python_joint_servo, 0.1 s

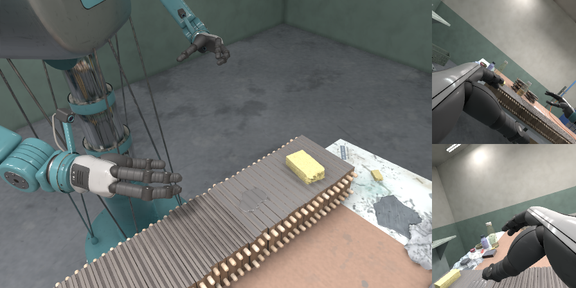R joints -33 26 6 92 33 27 56, 346 -402 1008, 84 42 -34, 53 -76 38, 79, tips 15 1 125, 21 94 126, 4 95 125. L joints 10 32 -55 65 -10 52 114, 308 73 967, -23 -97 -7, -96 24 -12, 96, tips 15 12 123, 21 -106 124, 4 -106 125. Torso joints 518. Camera 515 -762 1377, -17 75 -64, 99 15 -9
right.servo_j([-0.582, 0.456, 0.110, 1.609, 0.570, 0.479, 0.981])
right.gripper.move(0.079)
right.move_thumb(0.015, 0.001, 0.125)
right.move_index(0.021, 0.094, 0.126)
right.move_middle(0.004, 0.095, 0.125)
left.servo_j([0.171, 0.551, -0.957, 1.132, -0.178, 0.916, 1.987])
left.gripper.move(0.096)
left.move_thumb(0.015, 0.012, 0.123)
left.move_index(0.021, -0.106, 0.124)
left.move_middle(0.004, -0.106, 0.125)
torso.move(0.518)

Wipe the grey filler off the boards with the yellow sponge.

right.servo_j([-0.512, 0.479, 0.088, 1.664, 0.461, 0.315, 0.810])
right.gripper.move(0.071)
right.move_thumb(0.015, 0.004, 0.125)
right.move_index(0.021, 0.091, 0.126)
right.move_middle(0.004, 0.090, 0.125)
left.servo_j([0.171, 0.551, -0.957, 1.130, -0.178, 0.917, 1.987])
